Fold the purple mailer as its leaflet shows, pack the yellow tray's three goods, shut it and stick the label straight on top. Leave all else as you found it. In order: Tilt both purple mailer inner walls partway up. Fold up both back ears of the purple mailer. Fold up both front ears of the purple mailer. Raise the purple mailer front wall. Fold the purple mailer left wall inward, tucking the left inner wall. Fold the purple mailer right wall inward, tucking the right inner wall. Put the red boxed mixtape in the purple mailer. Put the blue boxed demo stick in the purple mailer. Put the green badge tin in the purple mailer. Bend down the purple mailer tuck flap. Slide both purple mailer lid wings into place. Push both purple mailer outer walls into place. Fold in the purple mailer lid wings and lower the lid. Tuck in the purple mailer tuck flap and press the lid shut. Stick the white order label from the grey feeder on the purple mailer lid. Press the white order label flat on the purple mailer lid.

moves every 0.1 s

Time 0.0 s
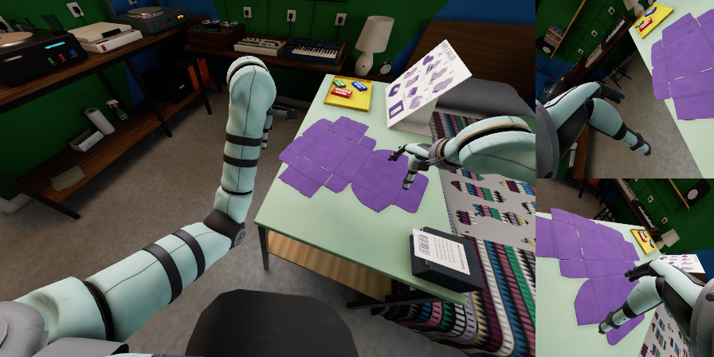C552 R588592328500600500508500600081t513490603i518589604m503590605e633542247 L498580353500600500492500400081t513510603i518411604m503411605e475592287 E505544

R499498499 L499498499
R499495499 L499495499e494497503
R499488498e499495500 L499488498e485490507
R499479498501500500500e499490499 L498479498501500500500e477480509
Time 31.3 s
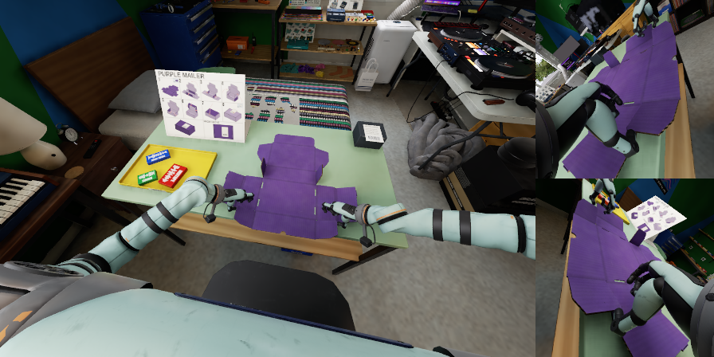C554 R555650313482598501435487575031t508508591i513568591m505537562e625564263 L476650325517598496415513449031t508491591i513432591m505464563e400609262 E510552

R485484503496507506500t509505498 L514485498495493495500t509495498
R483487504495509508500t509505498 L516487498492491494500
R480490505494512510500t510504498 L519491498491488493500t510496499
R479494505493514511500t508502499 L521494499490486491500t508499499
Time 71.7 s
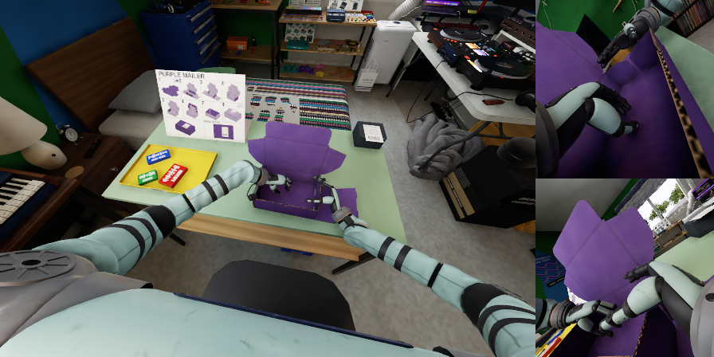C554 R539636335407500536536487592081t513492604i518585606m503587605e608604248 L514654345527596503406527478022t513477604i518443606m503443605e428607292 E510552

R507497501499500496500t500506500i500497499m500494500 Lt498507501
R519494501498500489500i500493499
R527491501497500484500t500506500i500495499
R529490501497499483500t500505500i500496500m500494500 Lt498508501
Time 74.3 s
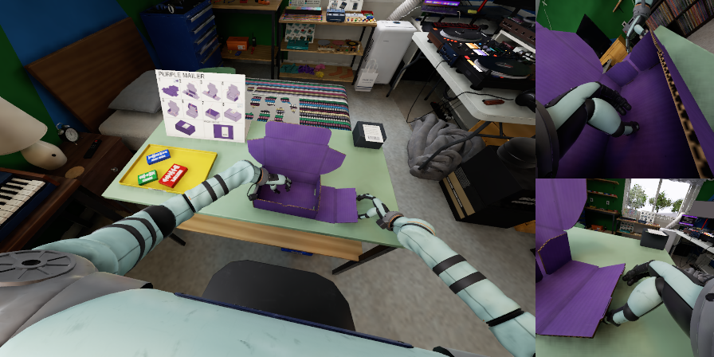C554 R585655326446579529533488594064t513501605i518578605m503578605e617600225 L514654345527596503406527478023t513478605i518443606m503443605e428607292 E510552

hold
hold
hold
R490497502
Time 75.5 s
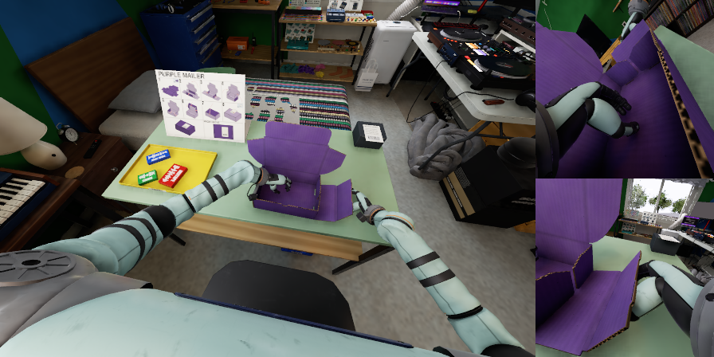C554 R569649330446579529533488594064t512501605i517578606m503578605e606609225 L514654345527596503406527478023t513479604i518443606m503443605e428607292 E510552

R489477503501499500500t501500500i501500499 Lt498509502
R485478503502496499500
R483480504504494498500 Lt498508502
R483483504505491497500t502500500
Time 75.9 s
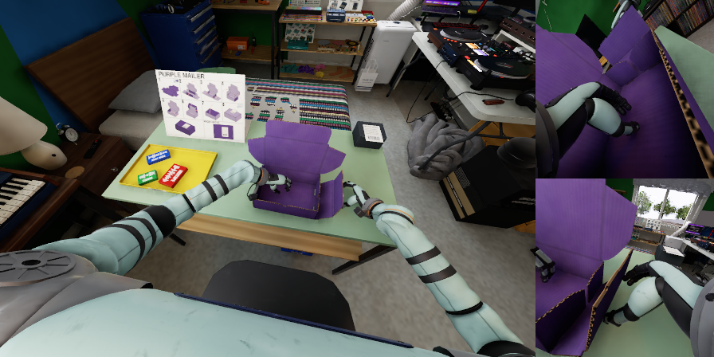C554 R563641331446579529526483595064t512501605i518578605m503578605e607609227 L514654345527596503406527478023t513478605i518443606m503443605e428607292 E510552

R484486504506489497500
R487491505507487497500
R490496506507485497500
R493499506506484497500t499500500i501500501
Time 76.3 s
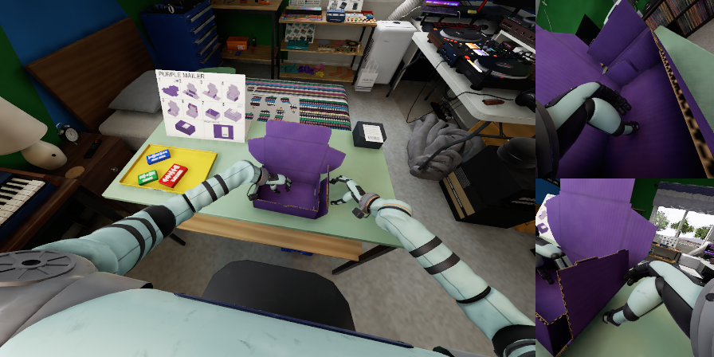C554 R558638333444579526505473596064t513501605i518578605m503578605e612604233 L514654345527596503406527478023t513478605i518443606m503443605e428607292 E510552

R494500505506483498500 Lt499509501
R493499504507483498500
R494499504507484498500i500499500
R496499504507485498500i500498500e517435556 Lt498510500
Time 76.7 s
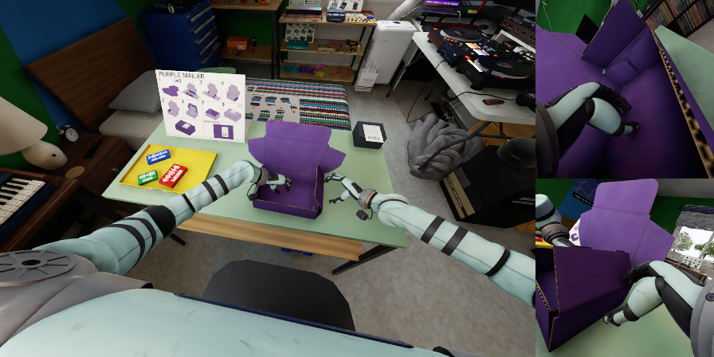C554 R555638335441578521481462591064t512501605i518578605m503578605e623586248 L514654345527596503406527478023t513478605i518443606m503443605e428607292 E510552

R500499504507486497500
R498499503507485497500
R494499502507484497500 Lt498509501
R492499502507484497500
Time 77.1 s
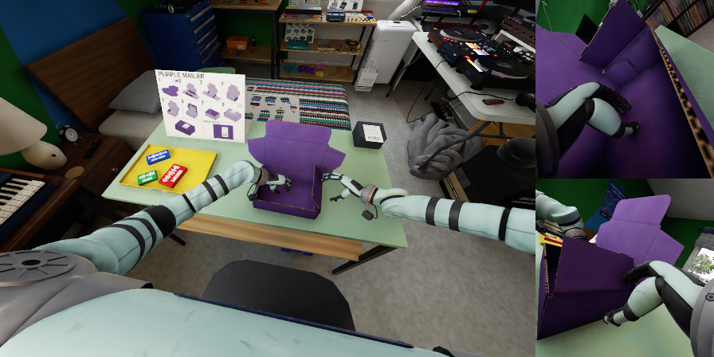C554 R554638336440578517460453579063t512501605i518577605m503578605e623568266 L514654345527596503406527478024t513479604i518443606m503443605e428607292 E510552

R491499502507484497500
R490499502507485497500i500501500
R488499503508485496500
R485500503508486496500
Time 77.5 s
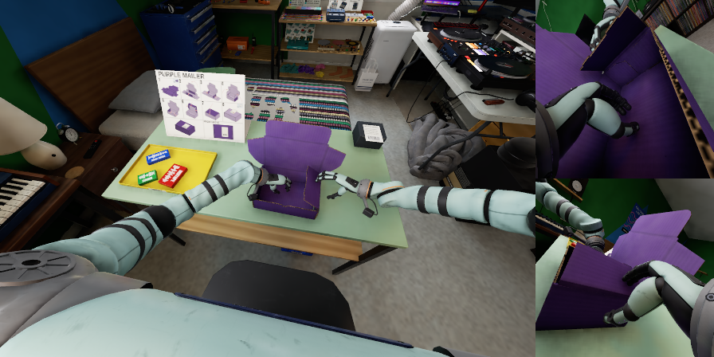C554 R550638337441580513442446561063t512501605i518577605m503577605e617565275 L514654345527596503406527478024t513479604i518443606m503443605e428607292 E510552

R483500503508487495500 Lt498508502
R478500502507488494500
R476500502506489494500
R484501501503493496500m500500501 Lt498508501
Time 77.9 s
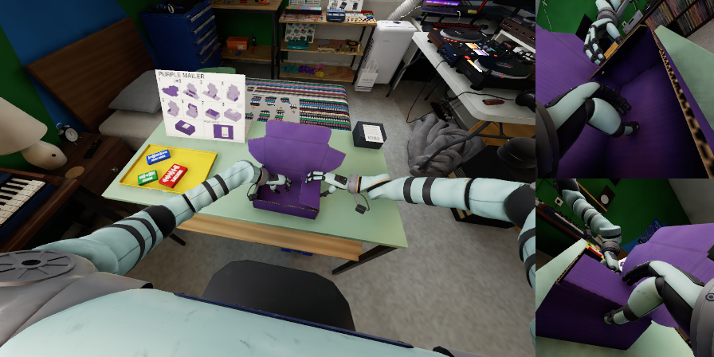C554 R542638338444582512429446545064t512501604i518577605m503578605e612564281 L514654345527596503406527478023t513478605i518443606m503443605e428607292 E510552

hold
hold
Rt502504501m501500501
R498501500501500499500t502503501i500498500m501497501
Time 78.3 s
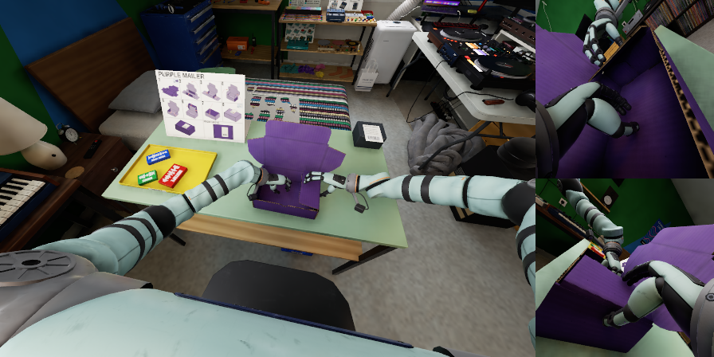C554 R541638338446583512427447543067t512498604i518577605m503578606e611564282 L514654345527596503406527478024t513479604i518443606m503443605e428607292 E510552

R497505500505498494500t501502501i500492500m500492500
R497510499508497489500i500489500m500489500
R498513498510496486500t500501500i500489500m500489499
R501514497510496485500i500489500m500488499 Lt498508501
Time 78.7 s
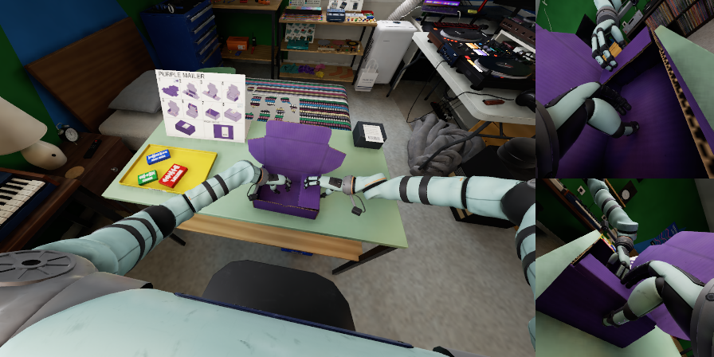C554 R541643337460589520417455532057t512498605i518567606m503569606e611564282 L514654345527596503406527478023t513478604i518443606m503443605e428607292 E510552

R503513498510497486500t500506501i500498500m500501500 Lt498508501
R503512498510497486500t500507501i500499500m500503500
R504512498509497485500t501510500i500497499m500500499
R504511499509498485500m500497499
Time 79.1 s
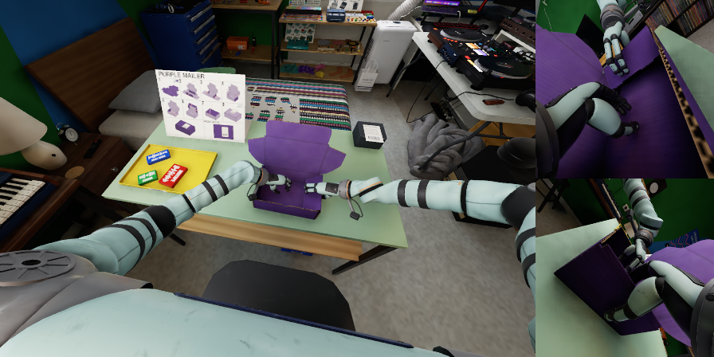C554 R543648337478592533407470523048t513506605i517566605m503568605e612565281 L514654345527596503406527478023t513478604i518443606m503443605e428607292 E510552

R503510500509498485500
R502509501509498484500t500504500i500494500m500497500
R500507501508499484500t500505500i500494500m500496500
R500504501507500486500t500506500i500493500m500495500
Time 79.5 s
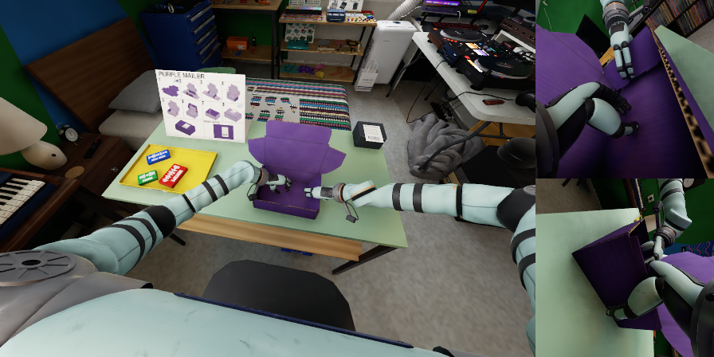C554 R545652338499590544402490518038t513512605i517562605m503564605e611567281 L514654345527596503406527478023t513478604i518443606m503443605e428607291 E510552

R500502501505500492500t500507499i500492499m500495500
R500501501502500497500t500508499i500490499m500494500
Rt500509498i500489498m500494499
Rt500509498i500489498m500494499
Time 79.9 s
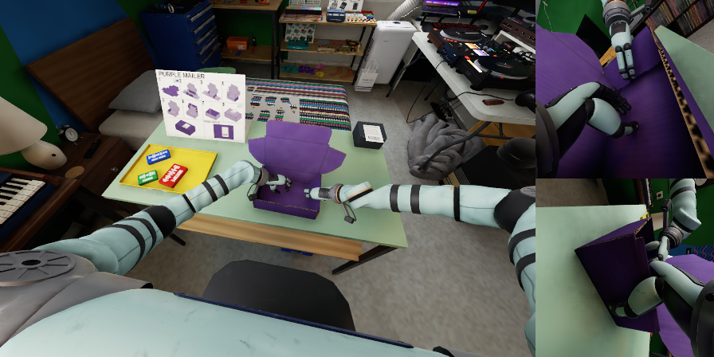C554 R545652338503588547402494518026t513518604i518558605m503557604e611568281 L514654345527596503406527478022t513478604i518443606m503443605e429607292 E510552

R502500500t500510498i500488497m500495499
Rt501511498i499487497m500495500 Lt497509502
Rt501512498i499486497
R503499500500499501500t501513497i499486496m500495499
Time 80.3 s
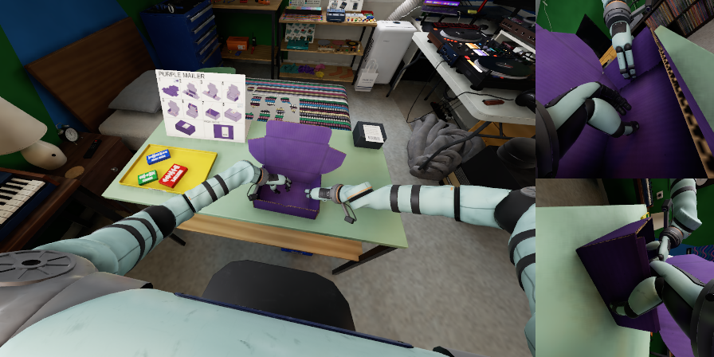C554 R545652338503588547402494517022t513520604i518555605m503554605e611568281 L514654345527596503406527478022t513478604i518443606m503443605e429607292 E510552

R506499500500499502500t501515497i499485496m500494499
R506500500500499502500t502516496i499483495m500493498
R505499499500499502500t502515496i499482495m501492498 Lt497510501
Rt502516495i499481494m501491497 Lt497511501
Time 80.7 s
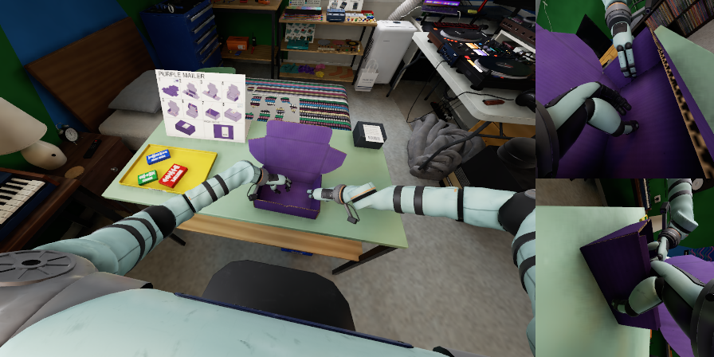C554 R546653337500588548402492516015t512525603i517553606m503552605e612568279 L514654345527596503406527478021t513476604i518443606m503443605e428607291 E510552

Rt503516495i499481493m501491496
Rt503517494i499481492m500491496 Lt497512501
Rt503517494
Rt503518493i501482492 Lt497513502
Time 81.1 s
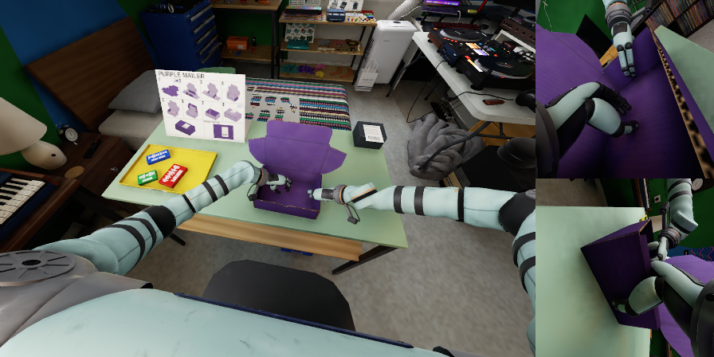C554 R546653337500588547402492516012t512525603i515551605m504551605e612568279 L514654345527596503406527478021t513477604i518443606m503443605e428608291 E510552

Rt504519493i502482492m500492496
hold
Rt503522492i498479491m500490496 Lt497513501
R500498499500500501500t502518494i496482493m500492497 Lt497514501
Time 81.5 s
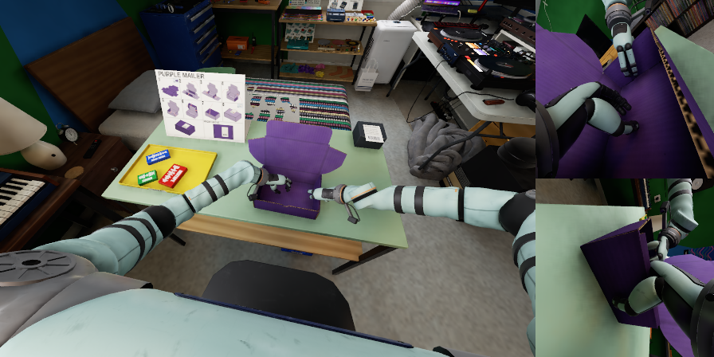C554 R547653337500588548402492516009t513527603i520548605m503548604e612568279 L514654345527596503406527478022t513477605i518443606m503443605e428607291 E510552

R500499499t501513496i496486495m501494498
Rt502509498i498489496m501496498
Rt502507498i499490496 Lt497514501
Rt502505499i500491497m500496499
Rt502505499i500492497m500497499 Lt497515501
Rt502504499
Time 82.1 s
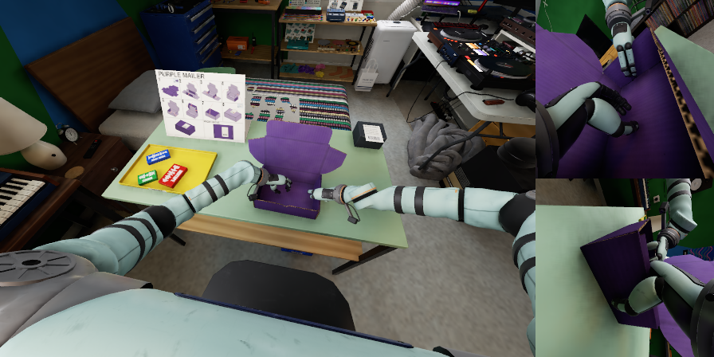C554 R547653337500588548402491516011t513525604i518549606m503549605e612568279 L514654345527596503406527478022t513477604i518443606m503443605e428608291 E510552

Ri499493498
Rt501504500
Rt502509498i499490496m500496498
Rt503518494i499484493m500493496 Lt497516501
R500499500t504525490i499480490m501490495
hold
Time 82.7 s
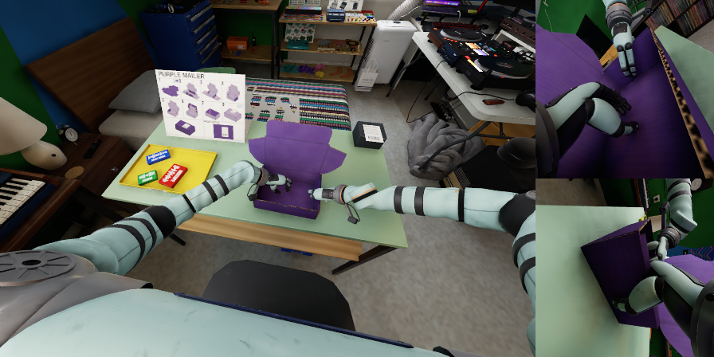C554 R547653337500588548402491516008t513527603i517547605m503547604e612568279 L514654345527596503406527478022t513478604i518443606m503443605e428608291 E510552

Rt503524490i499480491m501490496
hold
R499498499
Rm500491495
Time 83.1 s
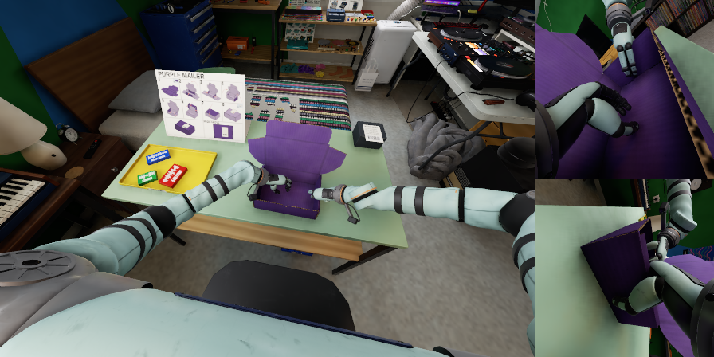C554 R546653337500588548402491516006t513527604i519546605m504546604e612568279 L514654345527596503406527478023t513478604i518443606m503443605e428607291 E510552

hold
hold
R500500499t503522491
R500502499500501499500t503520492i498483492m500492496 Lt497515500
R501505499t503518493i498485492m500493496
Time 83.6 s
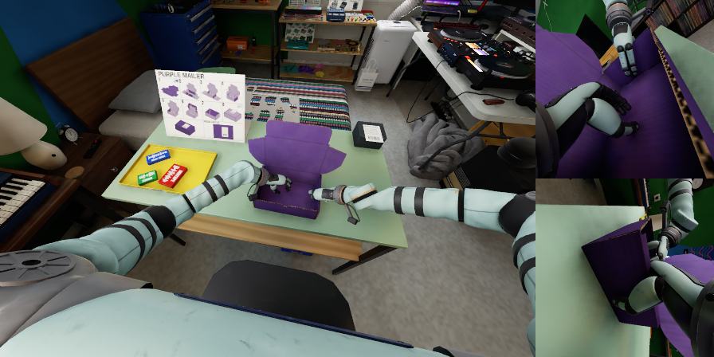C554 R547653337501588548402492517004t513528603i517544605m504545604e612569279 L514655345527596503406527478023t513478604i518443606m503443605e428608291 E510552

R501507499t503516495i498486494m500494497
R501509500t504515495i500488494 Lt498515501
R501510500500500499500t505514495i501488495
R501512500t503516494m500497499 Lt499515502
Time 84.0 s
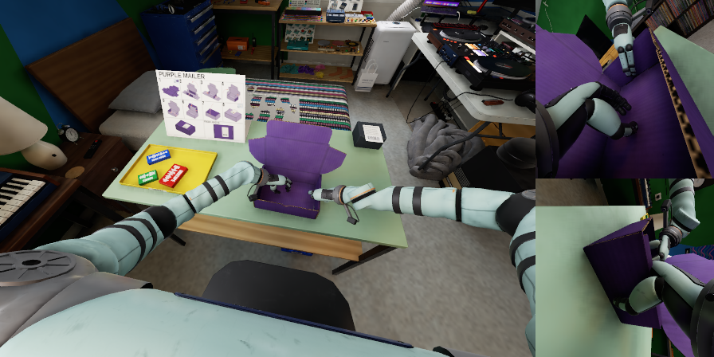C554 R547654338501588547402493517004t511527603i514544604m504544603e612569280 L515655345527596503406527478022t512478603i518443606m503443605e429608292 E510552

R502513501
R502514501t503516495
R502515501t504515495i503489496
R502515501 Lt500516503
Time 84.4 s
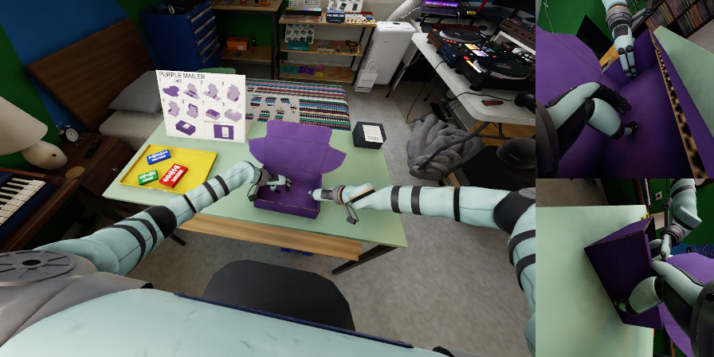C554 R547655338502589546402493518004t510527603i517543605m504545604e611569281 L515655345528596503406528478022t511477603i518443606m503443605e429608292 E510552

R502515501
Lt501516503
Lt501516502
hold
Lt501517501
R502513501t503512497i497492496m500498499
R502510501503498501500t501504499i499498499m500499500 Lt502518501
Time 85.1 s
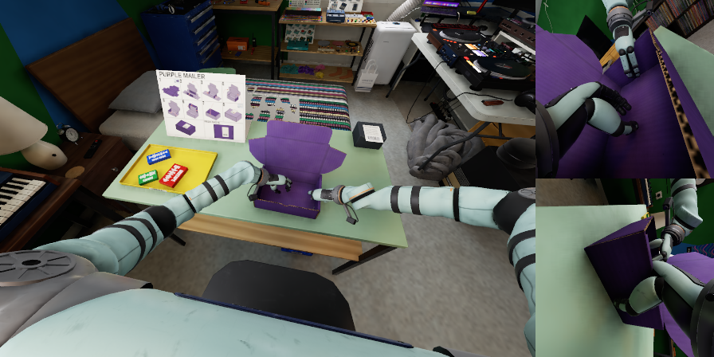C554 R547655338502589546402493518004t510527603i520543605m504544604e611569281 L515654345527596503406527478021t512477604i518443606m503443605e429608292 E510552

R502506501503498502500t500499500i500501500m500501500
R502503501503498502500t500499500i501501500m500502500 Lt502518501
R502500501503498502500t500499500i501502500m500502500
R501496501503498503500t500498500i501503500m500503500 Lt501518501
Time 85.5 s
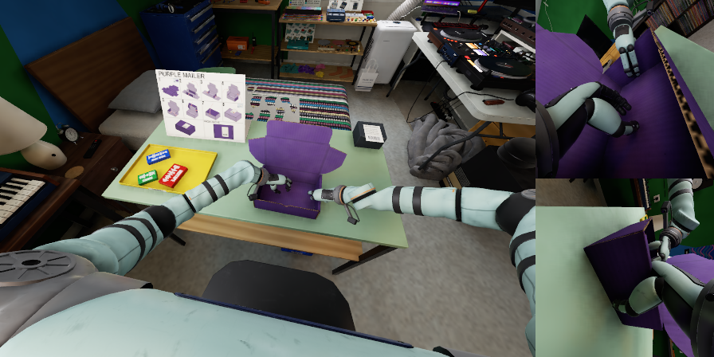C554 R547654337499589546402491516009t510524604i520545605m504546604e612569279 L515654345527596503406527478022t514478604i518443606m503443605e429608291 E510552

R501493500t500495500i501508500m500508501
R501491500502499502500t501493500i500512500m500509501 Lt500518501
R500490500t502496500i499510500m500508501 L497504497
R499484500t502500501i498506500m500505501 L496492498t499517501
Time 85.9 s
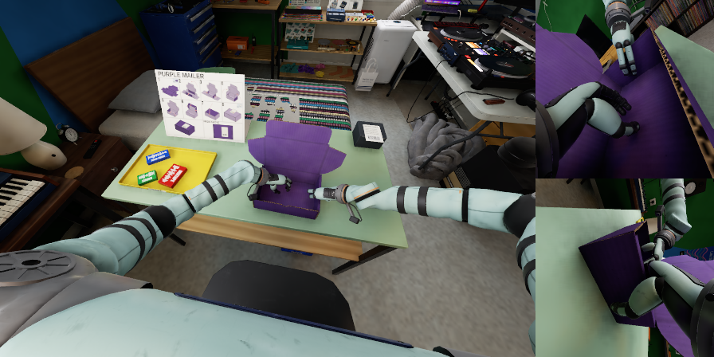C554 R546651337496588548402488514024t511518604i520555605m504554605e613568278 L514654345527596503406527478024t514479604i518443606m503443605e428607291 E510552

R499477500t502503500i498502500 L494477499t499516501
R498474499i498501500 L494466501t499500500
R499474498t501502500 L495464500500501499500t500488500
R499475498 L496464499t500486500e492491508
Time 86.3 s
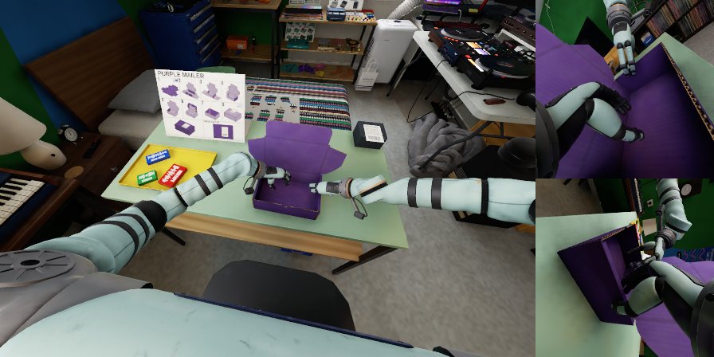C555 R547641337496588548402488514023t513521604i518557605m504557605e616559277 L512642344527596503406527479035t513490605i518443606m503443605e423604293 E510552

R500477499 L497466500t500489499
R500485500 L497480500
L499493500
hold
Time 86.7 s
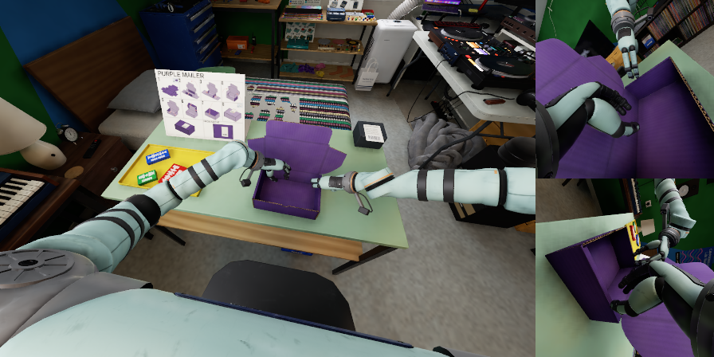C555 R547634337496588548402488514023t513521604i518557605m504557605e617553278 L511633345528596503406528479024t513479604i518443606m503443605e420601295 E510552

hold
hold
hold
R499499498 L499499498
R499499497 L498499498
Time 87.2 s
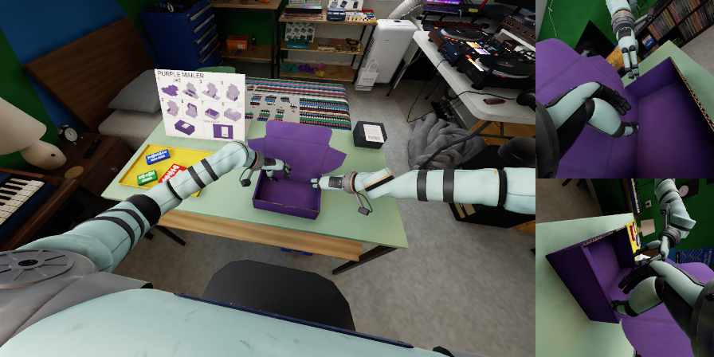C555 R546634336496588548402488514023t513521604i518557605m504557605e617553278 L511633344528596503406528479024t513479604i518443606m503443605e420601295 E510552

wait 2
L500499499
hold
B500504500
B500516501
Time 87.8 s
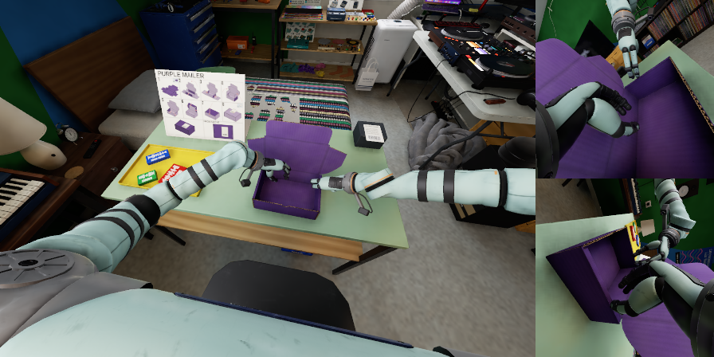C555 R546634336496588548402488514023t513521604i518557605m504557605e616553278 L511633344527596503406527479024t513479604i518443606m503443605e419601295 E510552

B500532501
B500544501
B499550502
B499549502
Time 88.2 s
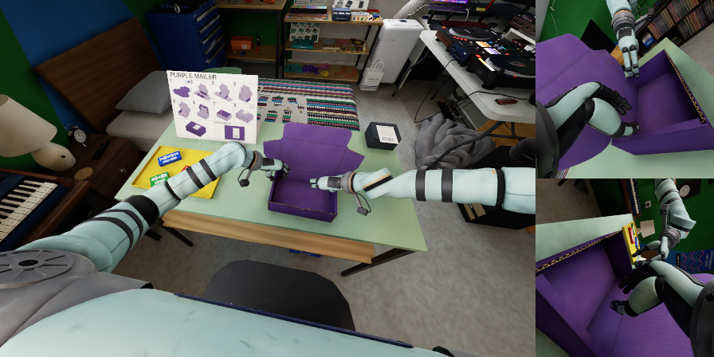C555 R545634336496588548402488514023t513521604i518557605m504557605e616553278 L510633345528596502406528479024t513479604i518443606m503443605e419601294 E510552

B500541501
B500527501
hold
hold
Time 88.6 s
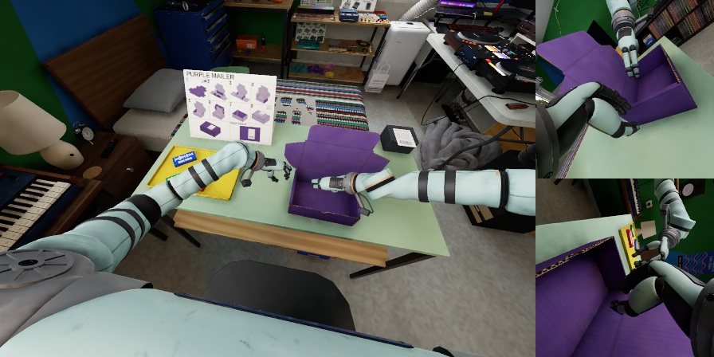C555 R548634336497588548402488514023t513521604i518558605m504557605e620553277 L513633344528596502406528479024t513479604i518443606m503443605e424601295 E510552

hold
hold
hold
hold
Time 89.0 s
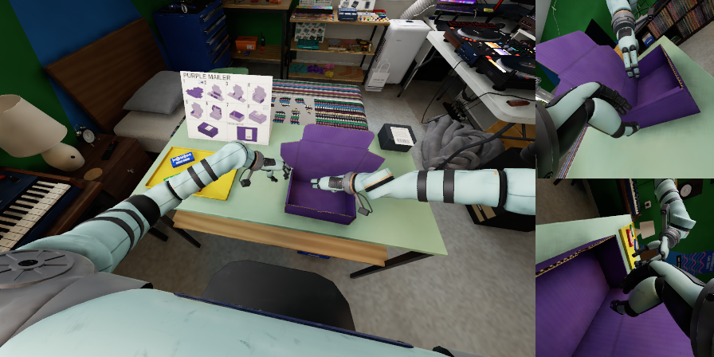C555 R546634336496588548402488514023t513521604i518558605m504557605e616553278 L511633344527596503406527479024t513479604i518443606m503443605e419601295 E510552

hold
hold
hold
hold
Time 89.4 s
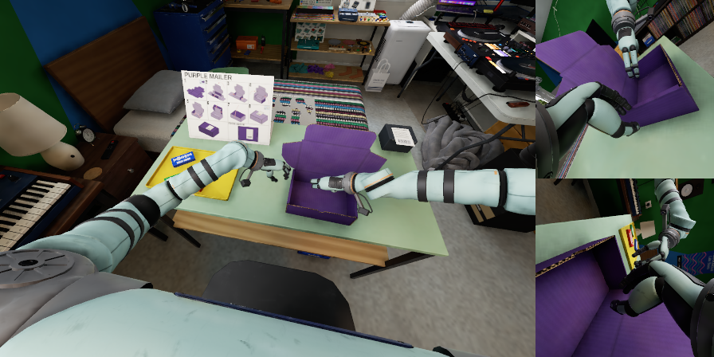C555 R546634336496588548402488514023t513521604i518558605m504557605e617553278 L511633344528596503406528479024t513479604i518443606m503443605e420601295 E510552

R515486495 L488485501500502501500t500503500i500496500m500496500
R528476490499502501500 L474474504501505502500t500509500i500491500m500491500
R529481485496506505500 L463480506501508503500t500514500i500486500m500486500
R527492481493509509500 L454492507501509505500t500518500i500483500m500484500
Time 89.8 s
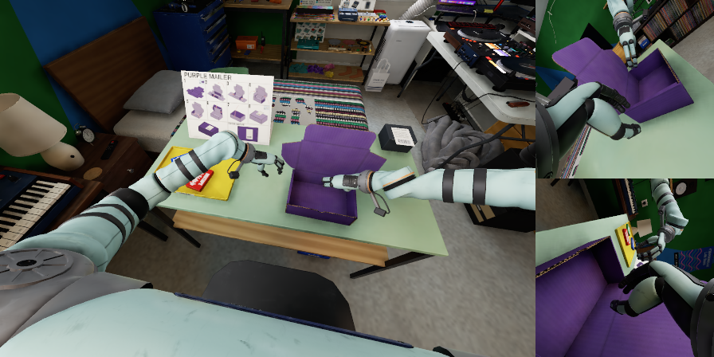C555 R556628333495589546403485519023t513521604i518558605m504557605e623546271 L501626346525597502404525486038t513486604i518435606m503435605e413595297 E510552

R526497480491511510500 L450497508501510505500t500519500i500482500m500482500
R526497480491512510500 L450499509500510505500t500518499i500485500m500481500
R525498480491512510500 L450499509500510505500t500513499i500490499
R525498479492511510500 L449499508501511505500i500493499
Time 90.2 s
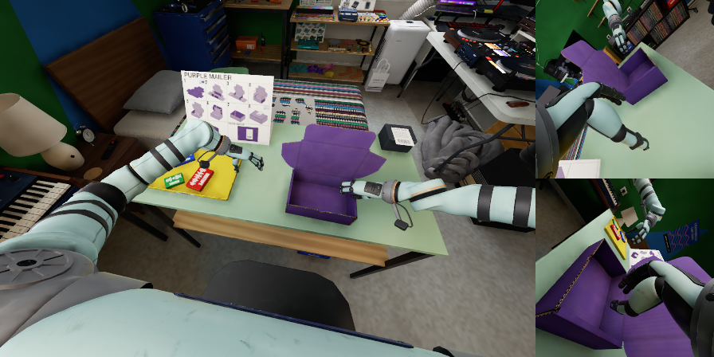C555 R566627325489592537410475536023t513521604i518558605m504557605e630545259 L482626350519598500402519498076t513505604i518416606m503416606e403588296 E510552

R525497479492511510500 L448499508501511505500
R525498479491511510500 L449499509501510506500
R525498479491511509500 L449499509501510506500
R526498479491512509500 L449498509500510506500
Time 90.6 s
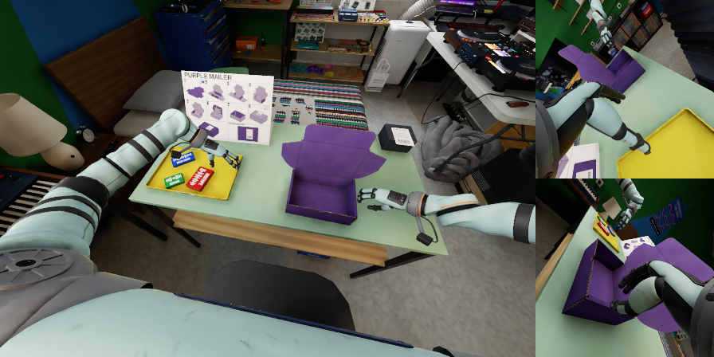C555 R579627315480595526424468556023t513521604i518558605m504557605e633542247 L457626354511599500402510516081t513510604i518413605m503411606e398582296 E510552

R525498480492512510500 L450498508501510506500
R525498480492511510500 L450499508501510505500
R526498479492511510500 L449498508501510505500
R526499479491511510500 L453499508501510506500
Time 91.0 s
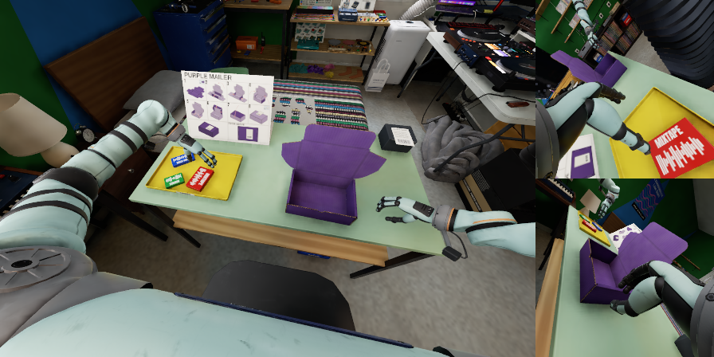C555 R590626306469593518441466573023t513521604i518558605m504557605e635538238 L435626358504600500405503531081t513510604i518413605m503411606e396576298 E510552

R525499479491511510500 L471499504
R525498479491512510500 L489498501500502502500
R525498479492512510500 L498498499
R524498480493510509500
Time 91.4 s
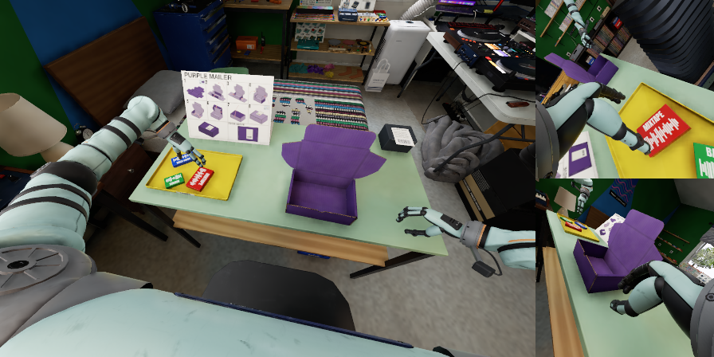C555 R601626297458590513460469586023t513521604i518558605m504557605e635535231 L427626359500600500407500536081t513510604i518413605m503411606e396575299 E510552

R515499487495506505500
hold
hold
hold
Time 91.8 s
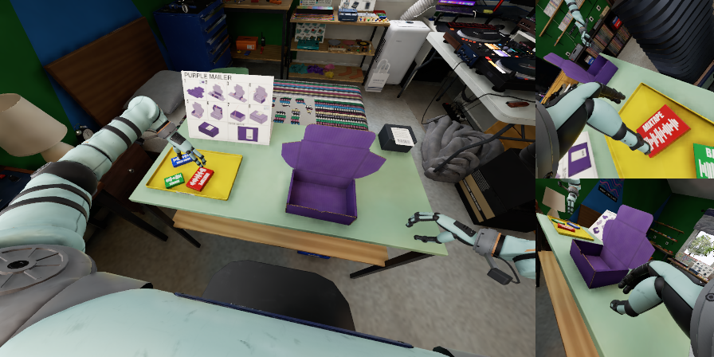C555 R605626294454588511466471590023t513521604i518558605m504557605e635535229 L427626359500600500407500536081t513510604i518413605m503411606e396575300 E510552

hold
hold
L498516499
L497534499
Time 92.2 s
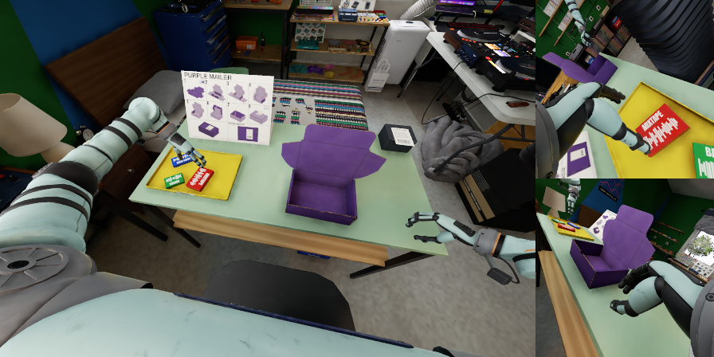C554 R605626294454588511466471590023t513521604i518558605m504557605e635535229 L427629360500600500407500536081t513510604i518413605m503411605e397576300 E510552

L498539499
L499538500
L499536500
L500532499
